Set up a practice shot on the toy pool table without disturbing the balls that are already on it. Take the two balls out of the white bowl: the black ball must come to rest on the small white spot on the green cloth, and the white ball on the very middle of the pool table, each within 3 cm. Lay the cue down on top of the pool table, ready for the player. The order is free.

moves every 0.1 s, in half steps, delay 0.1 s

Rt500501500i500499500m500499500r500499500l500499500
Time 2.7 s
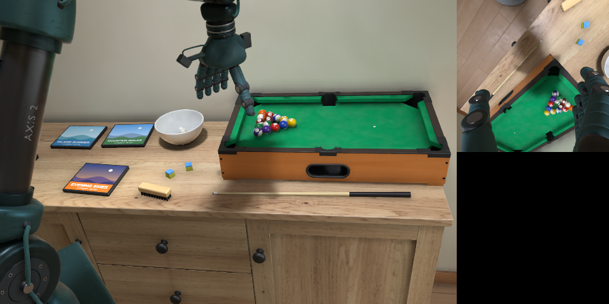C534 R487617479500600500443500582126t500424645i535573647m512573647r488573647l465573647

Rt500493496i500498500m500498500r500498500l500498500
Rt500506502i500486504m500486504r500486504l500486504
Rt500518506i500486504m500486504r500486504l500486504
Ri500486503m500486503r500486503l500486503
Rt500517506i500486503m500486503r500486503l500486503
Rt500513503i500486502m500486502r500486502l500486502
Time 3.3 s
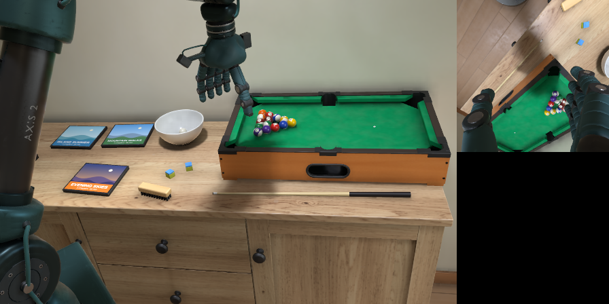C534 R487617479500600500443500582108t500434648i535560650m512560650r488560650l465560650

Ri500486501m500486501r500486501l500486501
Rt500507501i500486501m500486501r500486501l500486501
Rt500507500i500486500m500488500r500488500l500486500
Rt500507500i500486499m500491499r500491499l500486499
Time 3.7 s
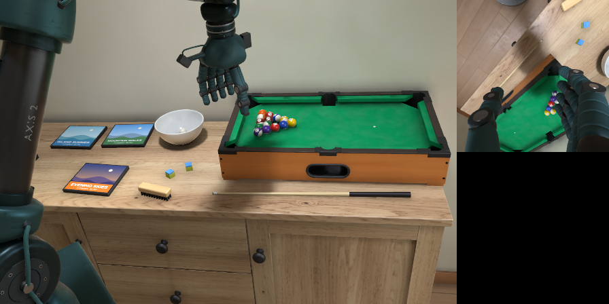C534 R487617479500600500443500582080t500445651i535543652m512543652r488543652l465543652

Rt500508500i500486499m500494499r500494499l500486499
Rt500509500i500486498m500495499r500495499l500486498
Rt500509499i500487497m500495498r500495498l500487497
R498502504t500509499i500487497l500487497
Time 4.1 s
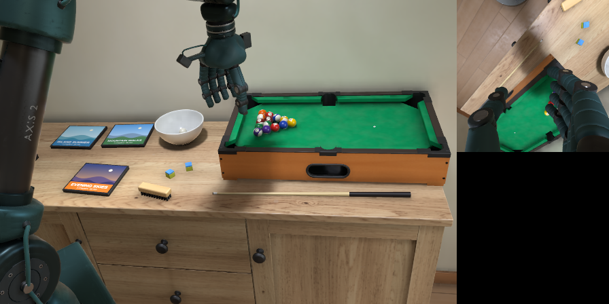C534 R487617479500600500443500582064t500452651i535526651m512534652r488534652l465526651

R491506514500496500500t500509498i500487496m500496498r500496498l500487496
R481514531500492500500t500509498i500487496m500496498r500496498l500487496
R467524553500486500500t500509497i500488495m500495498r500495498l500488495
R455534572499480502500t500508497i500488495m500496498r500496498l500488495
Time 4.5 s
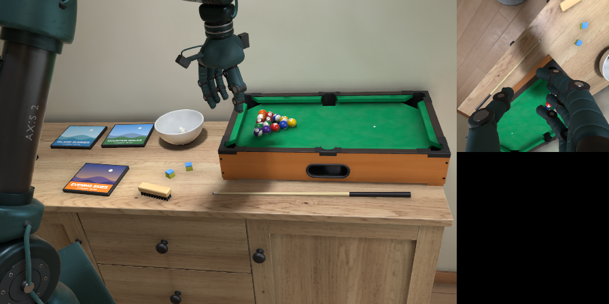C534 R485618482500600500441500581048t500462650i535510647m512528649r488528649l465510647

R447540586499476502500t500508497i500488494m500496498r500496498l500488494
R444544591500474500500t500508497i500489494m500498499r500498499l500489494
R444544593500474500500t500506497i500489493l500489493
R444542593500476500500i500490493l500490493
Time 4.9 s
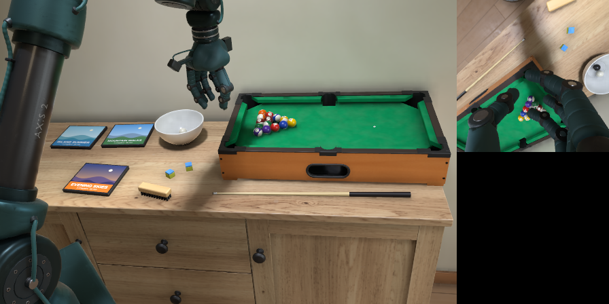C534 R476625497499600499430500571035t500470646i535496640m512523647r488523647l465496640

R444542593499476502500i500493494l500493494
R444544593499474502500i500495495l500495495
R444544593499474502500i500497496l500497496
R444544593500474500500i500497496l500497496
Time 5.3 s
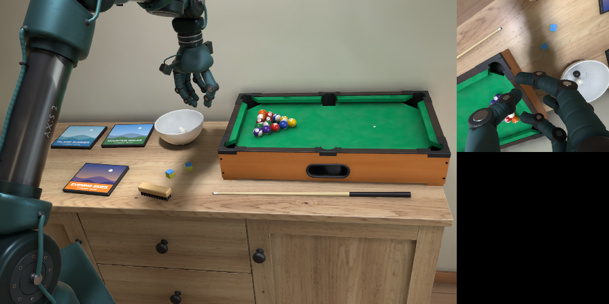C534 R465634516499600498419500558031t500475644i535487633m512523647r488523647l465487633

R444542593502476501500i500498496l500498496
R444544591501476503500i500498496l500498496
R446542587501476503500i500498496l500498496
R449538580500478500500i500498496l500498496
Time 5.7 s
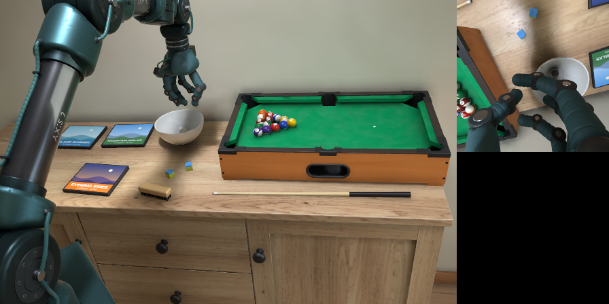C534 R453642534499600497410500544030t500475644i535484628m512523647r488523647l465484628

R462528562500482500500i500498496l500498496
R474520541500488500500i500499496l500499496
R488510521i500499496l500499496
Ri500499496l500499496
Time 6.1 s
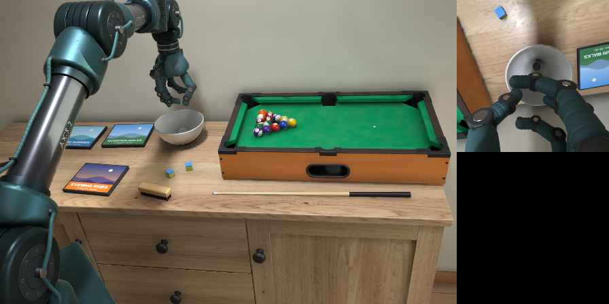C534 R445648546499600496405500532030t500475644i535481623m512523647r488523647l465481623

Ri500499496l500499496
Ri500499496l500499496
Ri500499496l500499496
Ri500499496l500499496
Ri500499496l500499496
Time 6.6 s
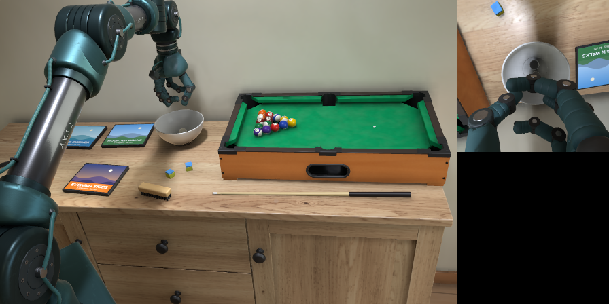C534 R445649547499600497405500532030t500475644i535480615m512523647r488523647l465480615

Ri500500496l500500496
Ri500500496l500500496
Ri500500496l500500496
R500508500i500500498l500500498
R498520499497500501500i500500498l500500498
R496542498495500502500i500500498l500500498
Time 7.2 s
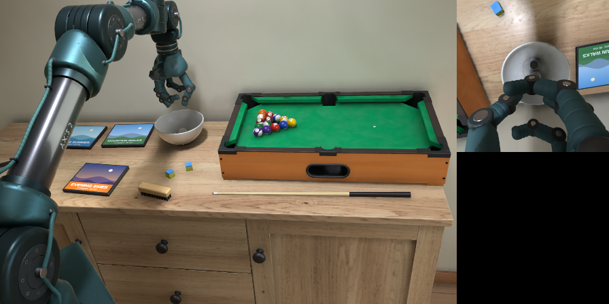C534 R445649547499600497405500532030t500475644i535479609m512523647r488523647l465479609

R495564497492500503500
R494582495492500503500i500500498l500500498
R494590493492500503500
R496582494
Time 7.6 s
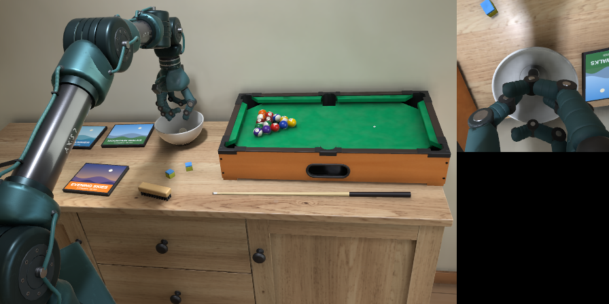C534 R444662547497600492405500532030t500475644i535479607m512523647r488523647l465479607

R498568495
R498548495
R497536496
R499522497
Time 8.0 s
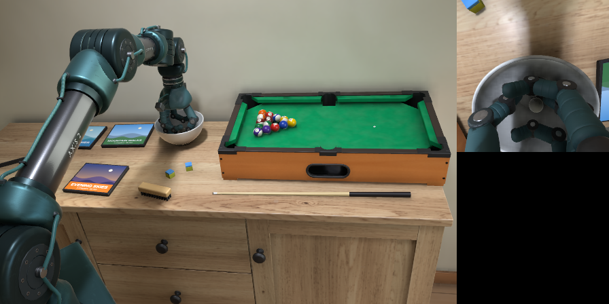C534 R443675545496599490405500532030t500475644i535479607m512523647r488523647l465479607

hold
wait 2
Rm500498501r500498501
Rt500502502
Rm500497501r500497501
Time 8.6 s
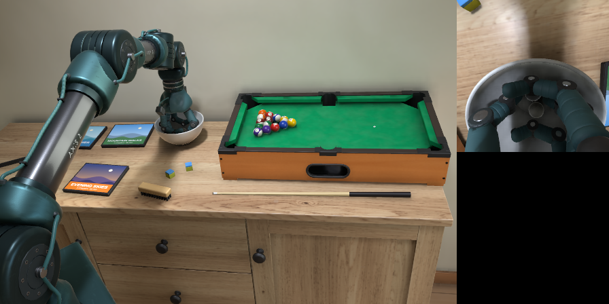C534 R443677545496599490405500531029t500475644i535479607m512523647r488523647l465479607

Rm500496500r500496500
Rm500496499r500496499
Rm500495499r500495499
Rm500496499r500496499
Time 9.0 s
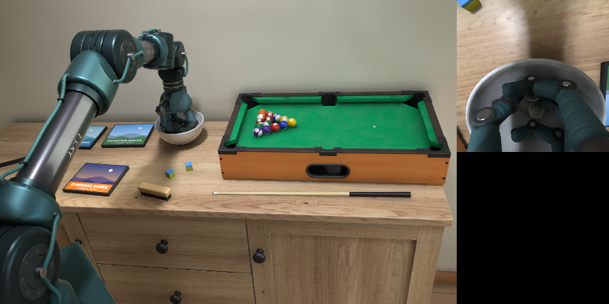C534 R443677545496599490405500531023t500477646i535479607m512518647r488518647l465479607

Rm500496499r500496499
Rm500496499r500496499
Rm500496499
Rr500497500
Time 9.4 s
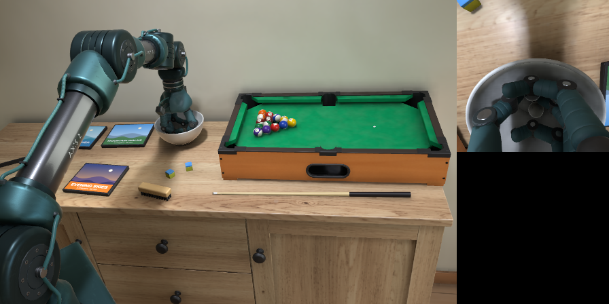C534 R443677545496599490405500531019t500477646i535479607m512516647r488514646l465479607

Rr500497500
Rm500498500r500497500
Rr500496499
R500494500r500495499
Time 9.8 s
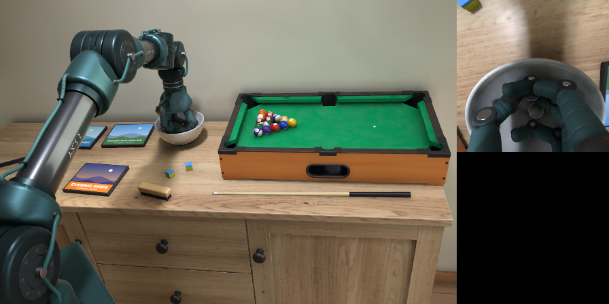C534 R443677545496599490405500531018t500477646i535479607m512515647r488512647l465479607

R501482503
R502460505r500497499
R503434508m500498499r500498499
R501412507503500499500t500502499m500497499
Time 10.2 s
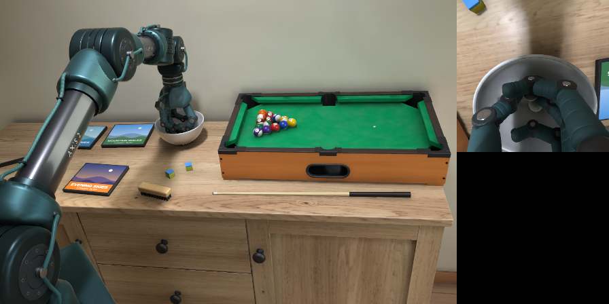C534 R443671546496599490405500532018t500476646i535479607m512514647r488511646l465479607

R500396504505500498500
R510390498508500497500
R532400488508500497500
R560420480509504495500
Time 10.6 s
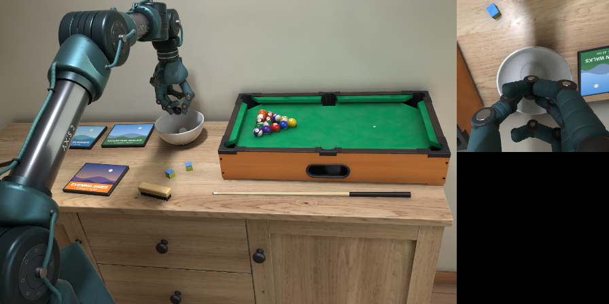C534 R445652546498600494405500531018t500476646i535479607m512513647r488510646l465479607

R585454473511512490500
R598482469513518486500
R609496465513520486500
R612502464512518488500
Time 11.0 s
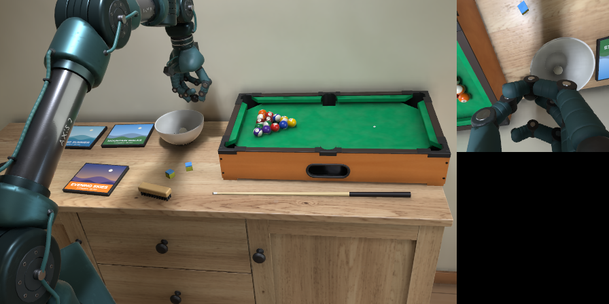C534 R461643541504600502408503539018t500475646i535479607m512513647r488510646l465479607

R612502464512516488500
R612504464511516490500
R611502466511516490500
R614504465511516490500
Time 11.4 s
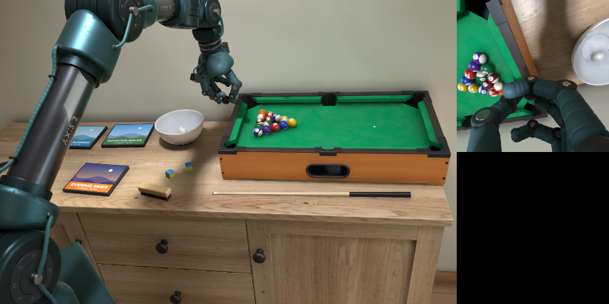C534 R484644534512599509414505550018t500475646i535479607m512513647r488510646l465479607

R609504465511514490500
R612502464513516491500
R609502465513516491500
R611502466513516491500
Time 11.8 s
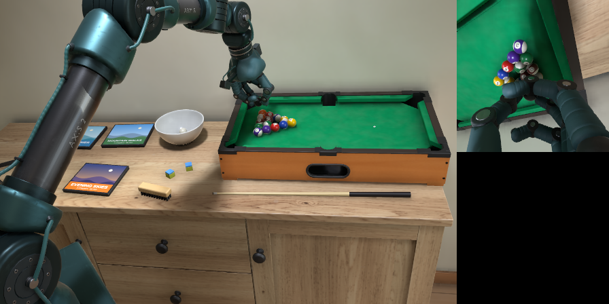C534 R506644528519597516420506559018t500475646i535479607m512513647r488510646l465479607

R611504466513514491500
R614504465513514491500
R612504464515514492500
R612504464515516492500
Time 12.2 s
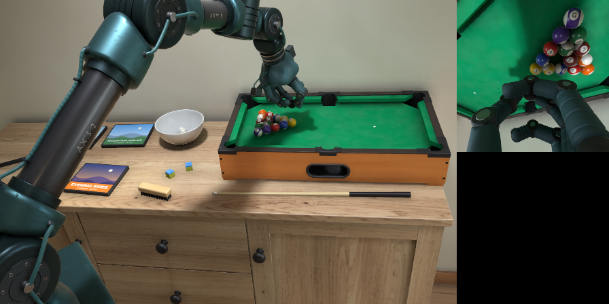C534 R528645521526594522426505567018t500475646i535479607m512513647r488510646l465479607

R612502464515516492500
R611504466514514493500
R612504464514514493500
R611504466516514494500
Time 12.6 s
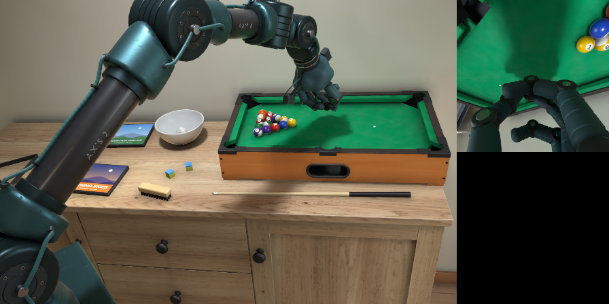C534 R550646514533590528434501575018t500475646i535479607m512513647r488510646l465479607

R606502468517514492500
R590502472514512493500
R567502480509508495500
R543502487506504496500
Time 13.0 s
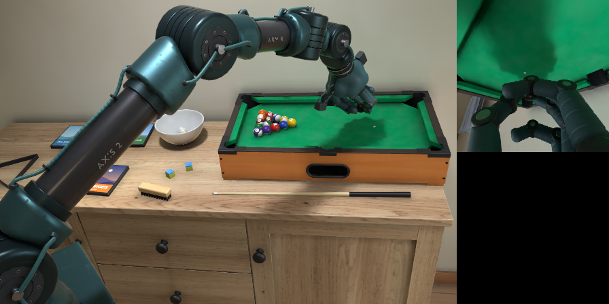C534 R569646508539586533440496580018t500475646i535479607m512513647r488510646l465479607

hold
R506498496
hold
hold
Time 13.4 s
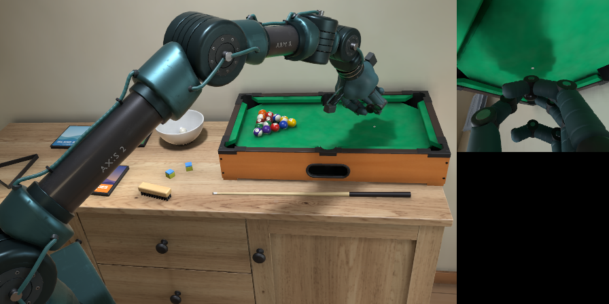C534 R573646507541585535441495581018t500475646i535479607m512513647r488510646l465479607

R506512507
R510526516
R516548523501502498500
R519554526
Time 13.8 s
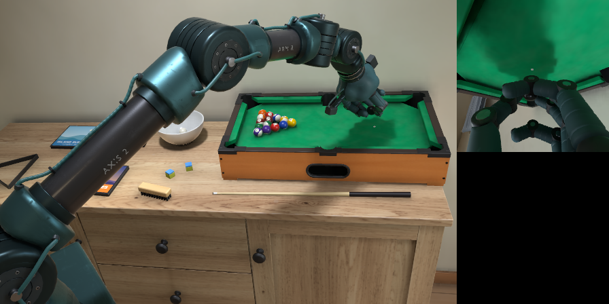C534 R574649509541585534441495581018t500475646i535479607m512513647r488510646l465479607

R518552524
R514538518
R508528511503500499500
R505522504
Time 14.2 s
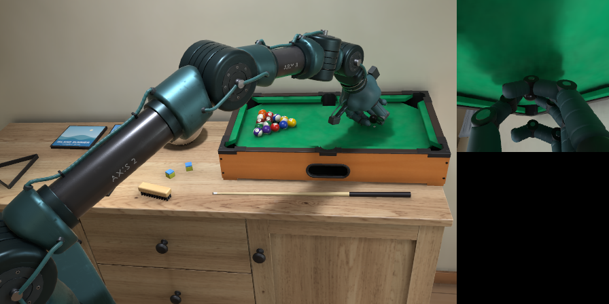C534 R577658513542584534442495581018t500475646i535479607m512513647r488510646l465479607

R502514501
hold
hold
Rt500496500m500502500r500502500
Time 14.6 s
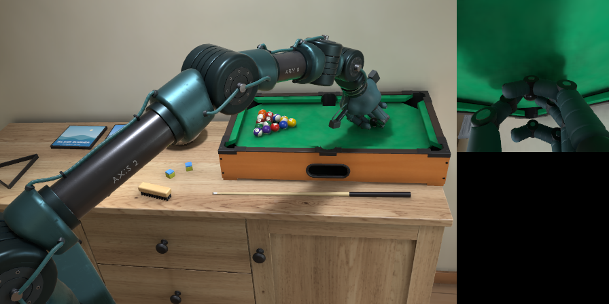C534 R578660513542584535442495581018t500475646i535479607m512513646r488510646l465479607

hold
Rt500497499
Rt500496500m500502500r500502500
Rt500497500r500502500
